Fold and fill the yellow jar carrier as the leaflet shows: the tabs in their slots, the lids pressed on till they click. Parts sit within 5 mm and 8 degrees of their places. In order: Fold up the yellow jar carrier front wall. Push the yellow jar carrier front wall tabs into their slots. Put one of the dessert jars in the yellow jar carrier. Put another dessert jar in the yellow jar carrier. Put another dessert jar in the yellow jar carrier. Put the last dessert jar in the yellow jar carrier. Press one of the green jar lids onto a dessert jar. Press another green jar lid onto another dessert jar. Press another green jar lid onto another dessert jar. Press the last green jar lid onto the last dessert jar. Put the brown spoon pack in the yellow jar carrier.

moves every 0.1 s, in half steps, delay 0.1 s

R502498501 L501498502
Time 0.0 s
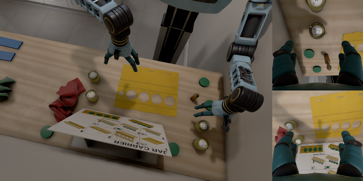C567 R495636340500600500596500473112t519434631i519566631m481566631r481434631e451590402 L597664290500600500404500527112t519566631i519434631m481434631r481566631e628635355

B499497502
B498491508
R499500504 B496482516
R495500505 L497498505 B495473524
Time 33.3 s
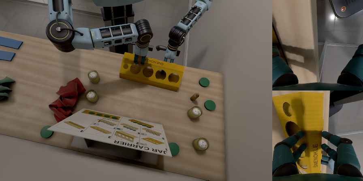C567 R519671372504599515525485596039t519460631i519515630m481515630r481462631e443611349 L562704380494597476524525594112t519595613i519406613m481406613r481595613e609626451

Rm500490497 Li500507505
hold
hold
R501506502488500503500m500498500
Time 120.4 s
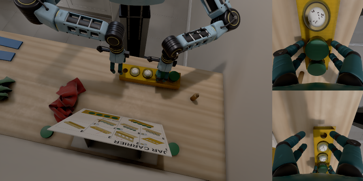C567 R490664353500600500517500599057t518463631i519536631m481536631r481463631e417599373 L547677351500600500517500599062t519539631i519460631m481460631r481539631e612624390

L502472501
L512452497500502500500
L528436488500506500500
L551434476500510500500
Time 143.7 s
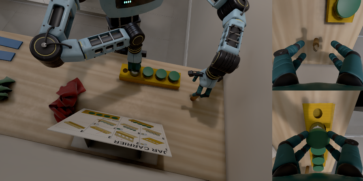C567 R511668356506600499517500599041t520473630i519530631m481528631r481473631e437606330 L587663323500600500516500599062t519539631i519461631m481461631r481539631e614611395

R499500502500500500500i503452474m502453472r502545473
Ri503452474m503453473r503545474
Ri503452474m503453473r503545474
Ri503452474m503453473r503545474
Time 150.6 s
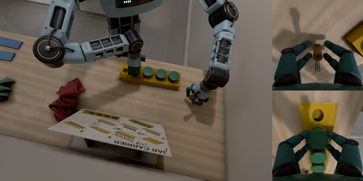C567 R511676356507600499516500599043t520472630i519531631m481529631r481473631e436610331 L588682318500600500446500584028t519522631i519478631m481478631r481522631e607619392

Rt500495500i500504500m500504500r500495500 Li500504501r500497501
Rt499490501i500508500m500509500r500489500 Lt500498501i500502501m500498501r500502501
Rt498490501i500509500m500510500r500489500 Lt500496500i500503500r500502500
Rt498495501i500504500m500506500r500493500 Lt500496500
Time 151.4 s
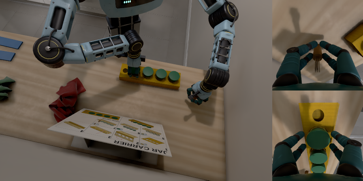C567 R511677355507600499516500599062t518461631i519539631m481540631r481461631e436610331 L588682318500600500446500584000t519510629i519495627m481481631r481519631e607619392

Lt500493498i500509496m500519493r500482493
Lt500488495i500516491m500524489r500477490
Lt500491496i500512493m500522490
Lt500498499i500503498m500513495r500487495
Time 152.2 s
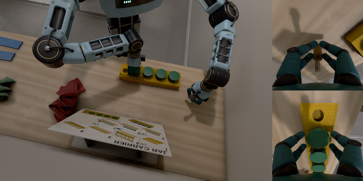C567 R511675355507600499516500599062t518461631i519539631m481539631r481461631e436610331 L588680318500600500445500584005t518513630i519492629m481481631r481520631e607619393

R458436482 L497396503t500490496i500513493m500519493r500481493
R433446468 L484386509t500488495i500517491m500523490r500477491
R409466456 L465392518502504499500i500513493
R393484448 L436418530502512499500t500499499i500503498m500513495r500487495
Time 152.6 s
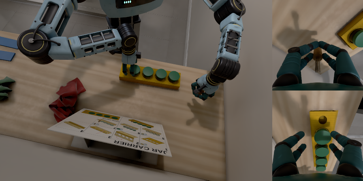C567 R503666351507600499516500599062t518461631i519539631m481539631r481461631e428604332 L587664319500600499446501584000t518508628i519497627m481482631r481519630e610613392

R385494444 L410444541502522499500t500506502i500493503m500503499r500497499
R383498442 L389470549502526499500i500492503
R385498442 L380486553502528499500i500494502r500497499
R385500444 L376496556502528501500t500496498i500505498m500512496r500489496
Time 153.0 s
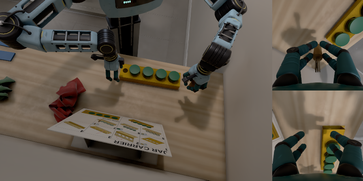C567 R484664341508600499516500599062t518461631i519539631m481539631r481461631e407599344 L572654325500600499456501590006t518513630i519491629m481481631r481520631e610611391

R385500444 L374500557502530501500t500489495i500515492m500520491r500480492e469510475
R387500443 L372502557501530502500t500488495i500517491m500523490r500477490
R392498444 L373502559501528502500i500512493
R407498455 L373500559501528502500t500499500i500503499m500513495r500486495e454492461
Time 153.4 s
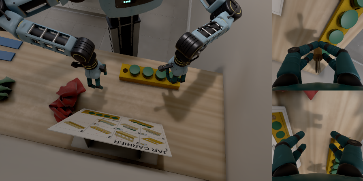C567 R465664332508600499516500599062t518461631i519539631m481539631r481461631e393595360 L551654334501600499472501596000t518508628i519496626m481483630r481519630e605613387

R424498464 L375500558502528501500t500506502i500493503m500503499r500496499e447486456
R453498479 L376500556502528501500t500506502i500492503m500502499r500497499
R478498489 L376500556501528502500i500494502
L376498556501528502500t500496499i500505498m500512497r500488497e422490457
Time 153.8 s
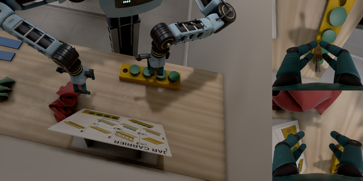C567 R453664326507600499516500599062t518461631i519539631m481539631r481461631e388592369 L529654343501600500488500599006t518513629i519491629m481481630r481520630e597612381

L377498558501528502500t500489495i500515492m500521491r500479492e420478457
L377500558500528500500t500488495i500517491m500523490r500477491
L378504555500528500500
L391520550501526502500t500499500i500503499m500514495r500487495
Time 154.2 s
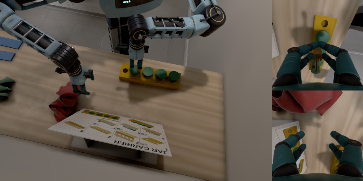C567 R452664325507600499516500599062t518461631i519539631m481539631r481461631e388592369 L508654352501600500504500600000t518508628i519496626m481482630r481518630e583609373

L410538543501522502500t500506502i500493503m500504499r500497499
L440556531501516502500t500506502i500492503m500503499r500498499
L466562520499508502500
L486548510t500496499i500505498m500512496r500488496
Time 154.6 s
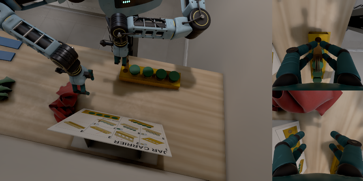C567 R452664325507600499516500599062t518461631i519539631m481539631r481461631e388592369 L494661358501600500516499599006t518513629i519491629m481481631r481520631e569611371

Lt500489496i500515493m500521492r500479492
Lt500488494i500518491m500523490r500477490
Lt500492496i500512493
Lt500499500i500503499m500513495r500486495
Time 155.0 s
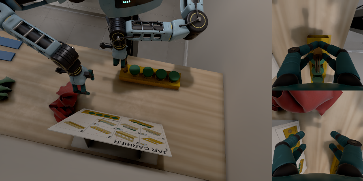C567 R453664325507600499516500599062t518461631i519539631m481539631r481461631e388592369 L493666359500600500517500599000t518508628i519497626m481483630r481519630e568614372

Lt500506502i500493503m500503499r500496499
Lt500506502i500492503m500502499r500497499
Lm500503499
R503498503 L503500503t500496499i500505498m500512496r500488496
Lt500489496i500515493m500521492r500480492
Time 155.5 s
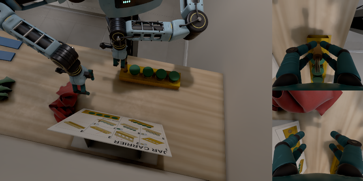C567 R453664325507600499516500599062t518461631i519539631m481539631r481461631e388592369 L492666359500600500517500599007t518513630i519490629m481481631r481520630e568614372

R503498503 Lt500488495i500517491m500523490r500477491
Li500512493
L502498501t500499499i500503499m500514495r500486495
Lt500506502i500493503m500504499r500497499
Lt500506502i500492503m500503499r500498499
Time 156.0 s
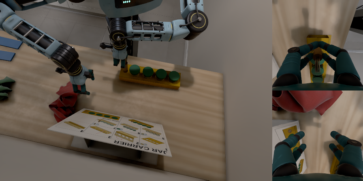C567 R453664325507600499516500599062t518461631i519539631m481539631r481461631e388592369 L493666359500600500517500599000t518508628i519497626m481482630r481519630e568614372

L501500504m500503499
L495508503499500490500t500497499i500504499m500511497r500489497
L489516505498500478500t500490496i500514493m500520492r500480493
L485524504497500466500t500488495i500518491m500523490r500476491
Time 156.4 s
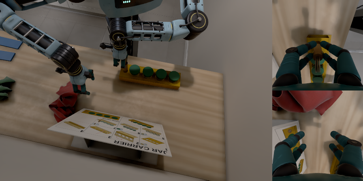C567 R453664325507600499516500599062t518461631i519539631m481539631r481461631e388592369 L493666359501600500517500599006t518513630i519491629m481482631r481520630e567614372

L482526503496500464500i500513493r500477490
L486524504495500474500t500498499i500504498m500515494r500485495
L493518504496500486500t500504502i500494503m500505499r500496499
L497512505t500506502i500492503m500503499r500498499
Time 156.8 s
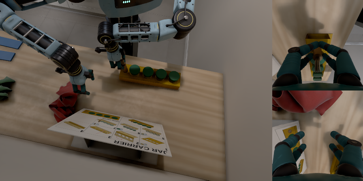C567 R453664325507600499516500599062t518461631i519539631m481539631r481461631e388592369 L490671359520598499516498599000t518508628i519497626m481482631r481519630e555613371

R505498503 L497506503m500503499r500497499
L495504503t500498499i500503498m500510496r500489496
L497506503t500490496i500513493m500519492r500480492
L505508503501500510500t500488495i500517491m500523490r500477490
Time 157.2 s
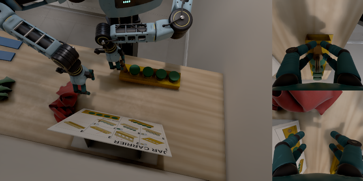C567 R453664325507600499516500599062t518461631i519539631m481539631r481461631e388593369 L489672359522597498516499599006t518513630i519491629m481482631r481520631e553613372

L513510501503500518500t500491496i500513494
L520516499503500528500t500498499i500504499m500515494r500485495
L522524498504500532500t500504502i500494503m500504499r500495499e574518505
L519532501505500526500t500506502i500492503m500502499r500497499
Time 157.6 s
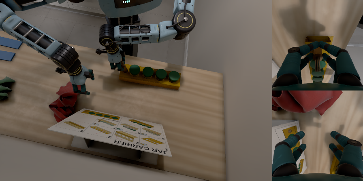C567 R453664325507600499516500599062t518461631i519539631m481539631r481461631e388593369 L490674359514599499516499599000t518508628i519497626m481483630r481519630e558615372

L513534503505500517500r500497499
L507530502t500497499i500503499m500511497r500489497
L502522501t500490496i500514493m500520492r500480492
Lt500488495i500517491m500523490r500477490
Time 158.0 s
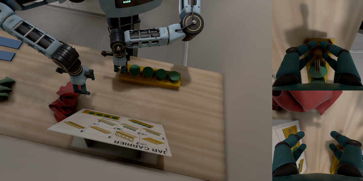C567 R453664325507600499516500599062t518461631i519539631m481539631r481461631e388592369 L493680359502600501517498599006t518513629i519491629m481481631r481520631e566618373

hold
Lt500498499i500504498m500515494r500485495
Lt500505502i500494503m500505499r500495499
Lt500506502i500492503m500503499r500497499
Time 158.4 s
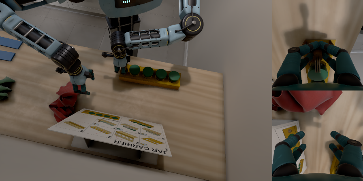C567 R453664325507600499516500599062t518461631i519539631m481539631r481461631e388592369 L493681359502600502516498599000t518508628i519497626m481482630r481519630e566619374

Lm500503499r500497499
Lm500502499r500497499
Lt500505501i500492502m500499500r500500499
Lt500510501i500487502m500495500r500504500
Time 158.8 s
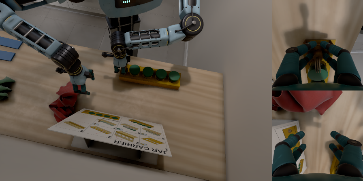C567 R453664325507600499516500599062t518461631i519539631m481539631r481461631e388592369 L493681359502600502516498599008t518514630i519489629m481482631r481520631e566619374

Lt500511501i500486501m500493500r500505500
Lr500504501
L501500502i500495500
L501492502
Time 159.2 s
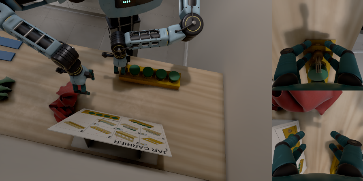C567 R453664325507600499516500599062t518461631i519539631m481539631r481461631e388592369 L493681359502600502516498599032t518525631i519476631m481476631r481524631e566619374

L501474504
L501450504
L501424502
L502406506
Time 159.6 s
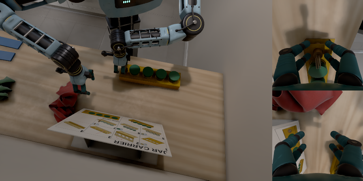C567 R453664325507600499516500599062t518461631i519539631m481539631r481461631e388592369 L492678359501600501516498599035t518526631i519475631m481474631r481526631e567618373

L503394510
L505400526
L509418547e506466490
L512442569e514458490
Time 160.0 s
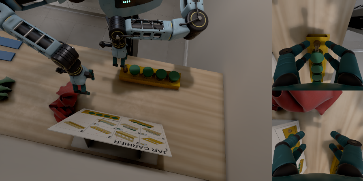C567 R453664325507600499516500599062t518461631i519539631m481539631r481461631e388592369 L493661360501600501517499599035t518526631i519474631m481474631r481526631e568612371

L516466589e512466493
L518484590e512482497
L515494581
L511498557
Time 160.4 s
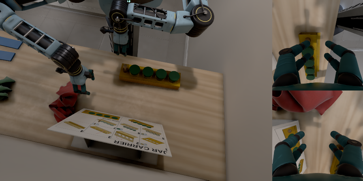C567 R453664325507600499516500599062t518461631i519539631m481539631r481461631e388593369 L495654372501600501517499599035t518526631i519474631m481474631r481526631e570607370

L507500533
L504500515
hold
hold
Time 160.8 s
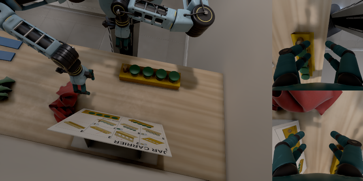C567 R453664325507600499516500599062t518461631i519539631m481539631r481461631e388593369 L496654379501600501517499599035t518526631i519474631m481474631r481526631e571607370

hold
hold
hold
hold
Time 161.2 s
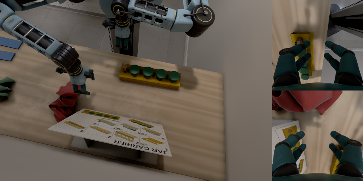C567 R453664325507600499516500599062t518461631i519539631m481539631r481461631e388593369 L496654380502600502516498599035t518526631i519474631m481474631r481526631e571607370

hold
hold
hold
hold
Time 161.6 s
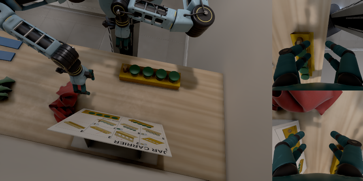C567 R453664325507600499516500599062t518461631i519539631m481539631r481461631e388593369 L496654380502600502516498599035t518526631i519474631m481474631r481526631e571607370

done
